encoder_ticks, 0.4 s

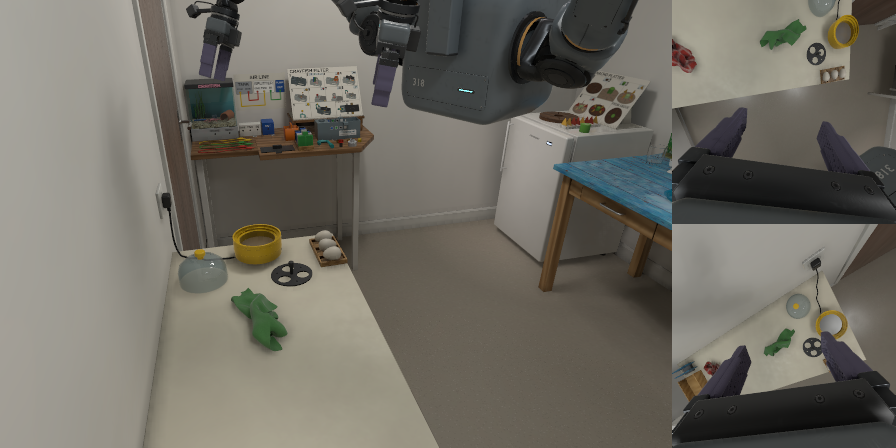R joints 9 120 4 119 -68 21 -8, 421 -458 578, 34 -1 -94, -67 -70 -24, 94. L joints 129 33 -88 128 -70 37 -25, 320 42 598, 1 -23 -97, -68 -71 16, 94. Torso joints 715. Base. Camera 927 675 760, -55 -70 -45, -78 62 -1
2153,3415,2093,3401,1275,2292,1961,94,3519,2420,1043,3505,1249,2465,1760,94,715,0,0,2048

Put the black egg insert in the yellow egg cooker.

2151,3407,2085,3408,1280,2279,1963,94,3510,2421,1038,3514,1255,2451,1764,94,760,0,0,2048
